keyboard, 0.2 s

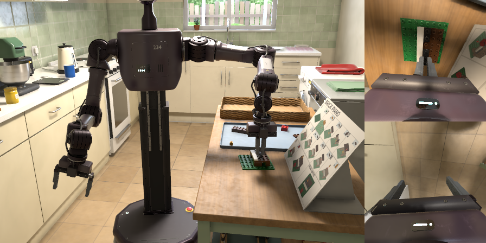R -424 639 1099, -27 96 0, 96 27 -1, 110. L 304 559 1234, 0 100 0, 100 0 -1, 8. Base. Camera 623, -1 33 95, 100 2 0

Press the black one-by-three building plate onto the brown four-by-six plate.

L> a1 f3 x8
